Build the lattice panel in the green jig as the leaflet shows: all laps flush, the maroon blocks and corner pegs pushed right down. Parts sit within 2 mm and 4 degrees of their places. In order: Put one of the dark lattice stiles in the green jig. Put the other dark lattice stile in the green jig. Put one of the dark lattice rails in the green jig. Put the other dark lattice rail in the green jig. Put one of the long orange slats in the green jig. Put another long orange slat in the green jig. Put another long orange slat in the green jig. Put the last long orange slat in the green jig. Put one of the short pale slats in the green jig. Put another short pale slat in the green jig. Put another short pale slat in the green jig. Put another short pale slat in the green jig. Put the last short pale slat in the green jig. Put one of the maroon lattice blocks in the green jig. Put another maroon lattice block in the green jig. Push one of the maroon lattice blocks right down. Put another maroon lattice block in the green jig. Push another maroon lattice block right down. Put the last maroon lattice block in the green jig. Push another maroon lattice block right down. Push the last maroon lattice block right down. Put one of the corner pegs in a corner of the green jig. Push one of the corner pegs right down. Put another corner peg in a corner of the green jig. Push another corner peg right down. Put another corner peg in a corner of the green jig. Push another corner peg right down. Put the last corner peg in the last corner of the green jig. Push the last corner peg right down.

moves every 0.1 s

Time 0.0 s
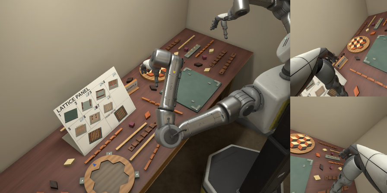C546 R613710588500600500455500589104t509490633i525612635m507613635r489613631e705677596 L510723501500600500545500411104t509510633i525388635m506387635r489387631e526728410

R502499499 L502499499
B501500505
B502501516
B505503531
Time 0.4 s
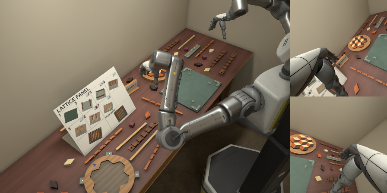C546 R609710587500600500452500588104t509490633i525612635m507613635r489613631e702677597 L509723496500600500548500412104t509510633i525388635m506387635r489387631e527728407

B507504546
L499500499 B508505557
B509505565
B510506568
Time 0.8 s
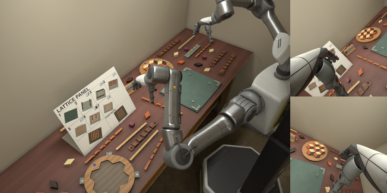C546 R583710575500600500437500578104t509490633i525612635m507613635r489613631e676677601 L501723468500600500563500422104t509510633i525388635m506387635r489387631e535728385

R502499500 B510506567
B509505563
B508504556
B507504544
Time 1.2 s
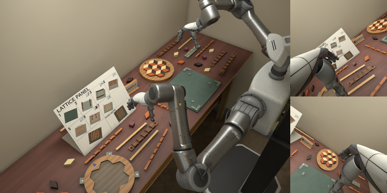C546 R561710559500600500424500565104t509490633i525612635m507613635r489613631e645677601 L499723439500600500576500435104t509510633i525388635m506387635r489387631e548728363

B504503529
B502501513
hold
hold
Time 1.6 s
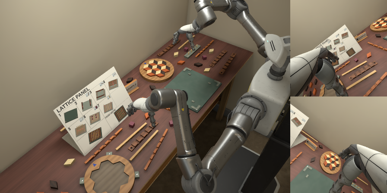C546 R557710555500600500422500562104t509490633i525612635m507613635r489613631e637677600 L500723433500600500578500438104t509510633i525388635m506387635r489387631e552728357

hold
hold
hold
hold
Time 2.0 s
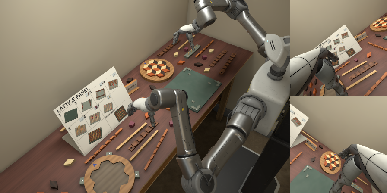C546 R556710555500600500422500562104t509490633i525612635m507613635r489613631e637677600 L499723433500600500578500438104t509510633i525388635m506387635r489387631e552728357

hold
hold
Ri499500500m500495500r500499500
Ri496500500m499469495r499481501
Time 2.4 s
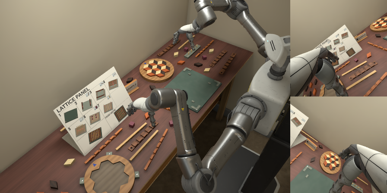C546 R557710555500600500422500562104t509490633i524612635m506609635r489612631e637677600 L499723433500600500578500438104t509510633i525388635m506387635r489387631e552728357

Ri494500500m499443473r499449488
Ri493500499m500445454r500434456
Rm501469453r501455445
Rm500490473r502482458
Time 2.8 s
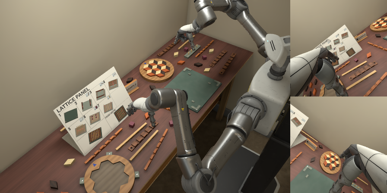C546 R557710555500600500422500562072t509490633i517608636m506548586r488544584e637677600 L499723433500600500578500438104t509510633i525388635m506387635r489387631e552728357

Rm501498490r501499481
Rm500499497r501500492
hold
Li499500500m500505500r500501500
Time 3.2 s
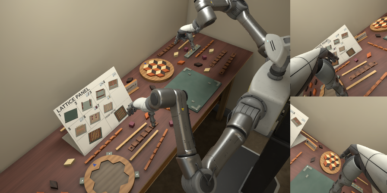C546 R557710555500600500422500562071t509490633i517608636m506547581r490544571e637677600 L499723433500600500578500438104t509510633i525388635m506388635r489387631e552728357

Rm500500499 Li496500500m499530495r499519501
Li494500500m499557473r499551488
Li493500500m500555455r500566456
Lm501532453r501547446
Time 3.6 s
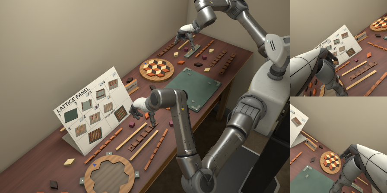C546 R557710555500600500422500562071t509490633i517608636m506547580r490544571e637677600 L499723433500600500578500438076t509510633i518388635m506448600r488451604e552728357

Lm501510471r502518459
Lm501501490r501502483
Lm500501497r501501493
Lr500499495
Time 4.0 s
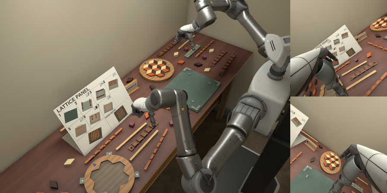C546 R557710555500600500422500562071t509490633i517608636m506547580r490544571e637677600 L499723433500600500578500438074t509510633i517388634m507453581r489458574e552728357

hold
hold
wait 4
R502500499499499500500
R502502497497498500500
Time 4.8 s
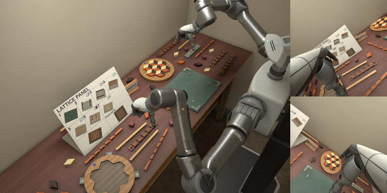C546 R557710555500600499421501562071t509490633i517608636m506547580r490544571e637678601 L499723433500600500578500438074t509510633i517388634m506453581r489456572e552728357

R503504495495497499500e502504503
R504505492492495499500e505504505
R505506489488494499500e507506507
R506506486485493499500e508510509
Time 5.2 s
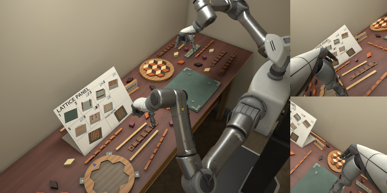C546 R558713550503599485417511555071t509490633i517608636m506547580r490544571e639679603 L499723433500600500578500438074t509510633i517388634m506453581r489456572e552728357

R507505483481492500500e510512511
R508502481478492501500e514513513
R509497479475492501500e515514513
R508490479471493502500e516518514
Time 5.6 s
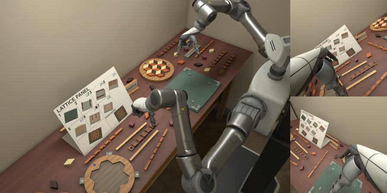C546 R561713540506589454411525538071t509490633i517608636m506547580r490544571e645684608 L499723433500600500578500438074t509510633i517388634m506453581r489456572e552728357

R506483481468495504500e519519515
R504475486464498506500e522520515
R501465493462501507500e524521515
R497457505460506508500e526521514
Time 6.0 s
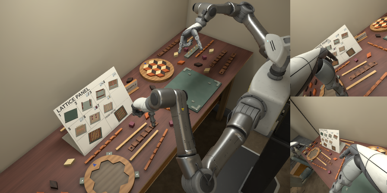C546 R561699533500555416408532521071t509490633i517608636m506547580r490544571e654691614 L499723433500600500578500438074t509510633i517388634m506453581r489456572e552728357

R492451520458511509500e529522514
R487449539457516510500e531523513
R483451558456521509500e532521511
R482458567458524507500e528522509
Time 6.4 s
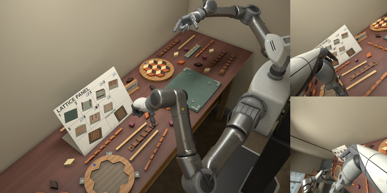C546 R553675552472495404409534524071t509490633i517608636m506547580r490544571e667698619 L499723434500600500578500438074t509510633i517388634m506453581r489456572e552728357

R481468557460522505500e515521506
R479479540463518502500e500520503
R475495533466517496500e491520501
R472513533468518490500e490521501
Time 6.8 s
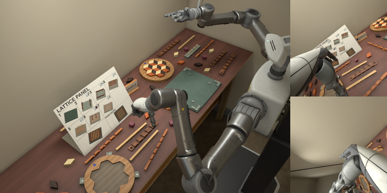C546 R542667571448451430417549527071t509490633i517608636m506547580r490544571e670706620 L499723433500600500578500438074t509510633i517388634m506453581r489456572e552728357

R472534534470518484500e489521500
R475557530473518477500e490522500
R479575523477517471500e491518500
R486592519481517463500e490510498
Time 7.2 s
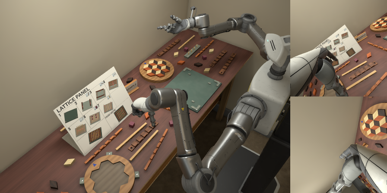C546 R530694585417457465449583520071t509490633i517608636m506547580r490544571e667714620 L499723434500600500578500438074t509510633i517388634m506453581r489456572e552728357

R497605517484518456500e490501498
R514611514488517452500e489495497
R533610508492515448500e490490498
R553602505496513447500e489488497
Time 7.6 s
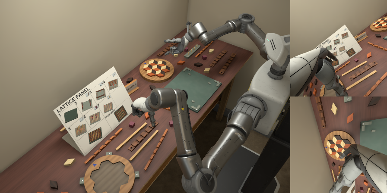C546 R538745591403520490519598509071t509490633i517608636m506547580r490544571e664714620 L499723433500600500578500438074t509510633i517388634m506453581r489456572e552727357

R571578536501516449500e502480499
R581533590507524460500e525463501
R589497623509531470500e540457500
R600489610503533471500e539461497
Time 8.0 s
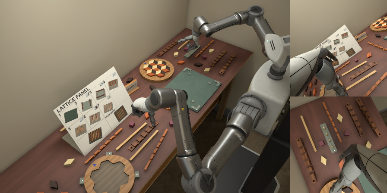C546 R575759631430567525568573497071t509490633i517608636m506547580r490544571e675701620 L500723434500600500578500438074t509510633i517388634m506453581r489456572e552728357

R597500563494528470500e525471495
R581507520487522472500e510481496
R566506500485518474500e502488497
R558501493485516477500e501488497
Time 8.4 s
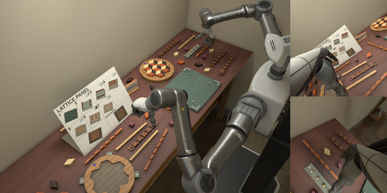C546 R610762640469592525584539462071t509490633i517608636m506547580r490544571e685691619 L499723433500600500578500438074t509510633i517388634m506453581r489456572e552728357

R552497490485513480500e501489497
R545493489485511483500e501491497
R537491489486510485500e499494498
R529491490488508488500e499494498
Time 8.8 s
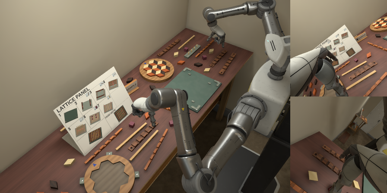C546 R629760635494599508582509444071t509490633i517608636m506547580r490544571e688687617 L500723434500600500578500438074t509510633i517388634m506453581r489456572e552728357

R524491491490506491500e500495499
R519492492492504493500e500497499
R513494494494503494500e498498499
R508496497496502496500
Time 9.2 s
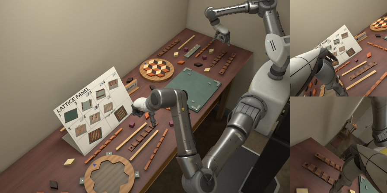C546 R636757631504600498579496439071t509490633i517608636m506547580r490544571e689685616 L500723434500600500578500438074t509510633i517388634m506453581r489456572e552728357

hold
hold
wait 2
R502499499
hold
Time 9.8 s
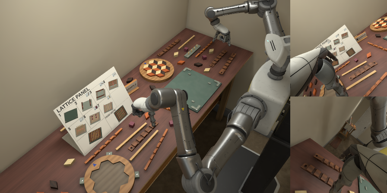C546 R637757631504600497579494439071t509490633i517608636m506547580r490544571e689685616 L499723434500600500578500438074t509510633i517388634m506453581r489456572e552728357

hold
hold
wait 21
R502509500t501503501i500502500 L501505502t501497501i500506502
R502521499t501507501i500498500 L501512505t501493501i500510502
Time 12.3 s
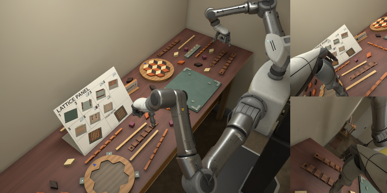C546 R637759631505600497579494439070t509491633i517609635m506547580r490544571e689686617 L499725434500600500578500438071t509509633i517391635m506453581r489456572e552728357

R501537499500501500500t502510501i500494500 L501524510501500501500t502490501i500512501
R500546500t502511500i500491500e491517505 L501535514t502490500i500511500
R501540500t502509500i500490500e491514504 L500543518501500501500t502491499i500509499
R501526499t502509500i500490500 L500545519t502491500i500509500
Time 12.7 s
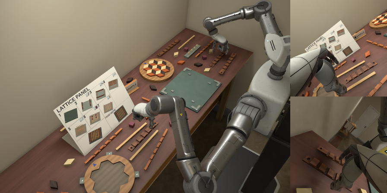C546 R637777631505600496578494438051t511504634i517597636m506547580r490544571e686692619 L499741441499600501578501438050t511496634i517406635m506453581r489456572e554735357

R501512498t502509500i500490500 L501547519501500502500t502490500i500510500
Rt502510500i500490500 L501547519t502490500i500511500
R501499500t502510500i500489500 L501547520502500502500t502489500i500505500
Rt502509500i500496500 L500547520t501491500i499504500
